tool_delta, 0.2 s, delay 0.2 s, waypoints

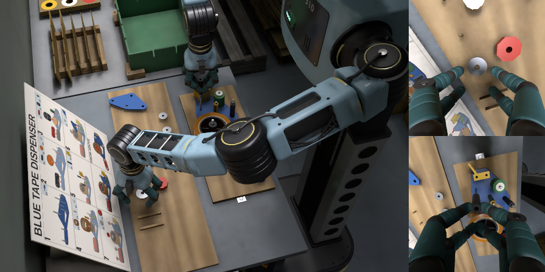R -16 920 885, 0 100 0, 100 0 9, 8, tips 19 -13 131, 19 12 131, -19 5 129, -19 -5 129. L -174 1031 602, 0 100 1, 99 0 -17, 40, tips 19 28 131, 19 -28 131, -19 -28 131, -19 28 131. Base. Camera 1063, -1 79 61, 100 1 0

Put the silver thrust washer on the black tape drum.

R500500510501500500492t500513494i500480490m500484491r500515491 L500500510500500500501t500499499i500499500m500500500r500500500 B500499500
